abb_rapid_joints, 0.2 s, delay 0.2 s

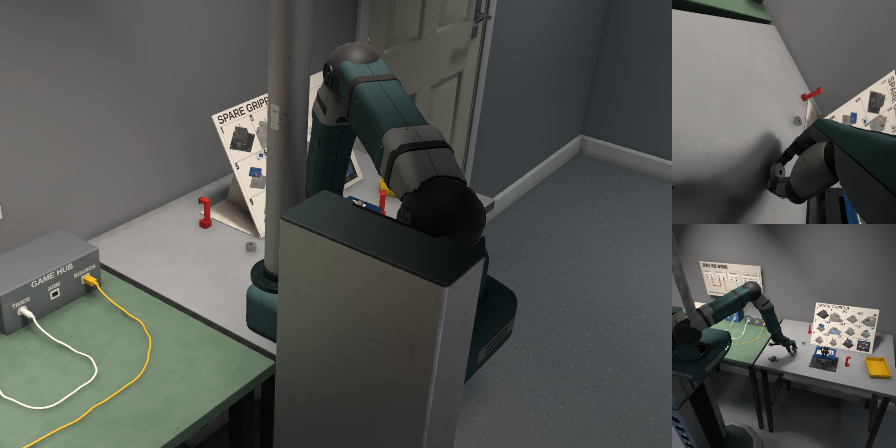R joints -57 68 96 -25 -30, 386 490 21, 32 -6 -95, 18 98 0, 8, tips 15 31 124, 16 64 125, 7 44 67. Torso joints 830. Base. Camera -867 -459 1017, 72 49 -49, 59 -81 6
MoveAbsJ [-56.7,68.3,95.7,-25.0,-29.5], vmax, fine, tool0;
g_MoveTo 8.3;
Set_thumb [15.2,30.6,124.2];
Set_index [16.0,63.7,125.3];
Set_middle [6.8,44.0,67.1];
Set_torso [829.6];
Set_base [0.0,0.0,0.0];

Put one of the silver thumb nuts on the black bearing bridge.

MoveAbsJ [-56.7,65.2,97.8,-24.0,-29.5], vmax, fine, tool0;
g_MoveTo 0.0;
Set_thumb [16.3,41.7,121.2];
Set_index [17.3,52.9,122.4];
Set_middle [6.8,44.0,63.2];
Set_base [-0.1,0.0,0.0];
